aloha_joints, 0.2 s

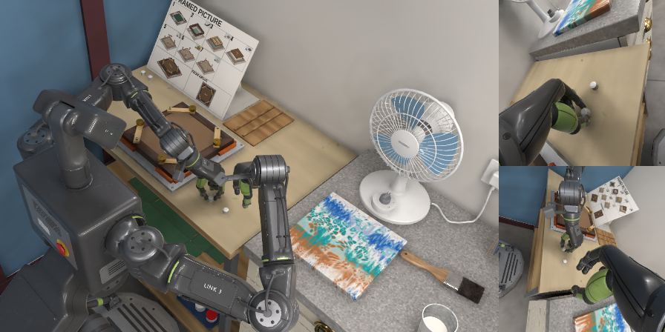R joints 101 76 -62 122 120 -84 -6, 332 -239 196, 0 0 -100, 49 87 0, 31, tips 15 24 124, 23 70 125, 6 70 125, -10 41 66, -21 39 59. L joints 96 20 -95 119 61 -65 63, 385 -70 16, 0 0 -100, -71 70 0, 4, tips 15 -34 124, 16 -61 125, 6 -44 72, -10 -40 64, -21 -39 58. Torso joints 269. Base. Camera -357 -825 1191, 55 46 -70, 70 -71 8
[1.677, 0.344, -1.658, 2.072, 1.065, -1.127, 1.096, 0.04, 0.015, -0.034, 0.124, 0.016, -0.061, 0.125, 0.006, -0.044, 0.072, -0.010, -0.040, 0.064, -0.021, -0.039, 0.058, 1.768, 1.325, -1.078, 2.122, 2.086, -1.470, -0.105, 0.32, 0.015, 0.024, 0.124, 0.023, 0.070, 0.125, 0.006, 0.070, 0.125, -0.010, 0.041, 0.066, -0.021, 0.039, 0.059, 0.269, 0.000, 0.000, 0.000]

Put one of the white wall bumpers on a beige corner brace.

[1.678, 0.347, -1.656, 2.073, 1.068, -1.128, 1.094, 0.00, 0.016, -0.046, 0.120, 0.017, -0.050, 0.121, 0.006, -0.044, 0.069, -0.010, -0.040, 0.061, -0.020, -0.040, 0.055, 1.768, 1.324, -1.078, 2.122, 2.086, -1.470, -0.105, 0.32, 0.015, 0.024, 0.124, 0.024, 0.070, 0.125, 0.006, 0.070, 0.126, -0.010, 0.041, 0.066, -0.022, 0.039, 0.059, 0.269, 0.000, 0.000, 0.000]
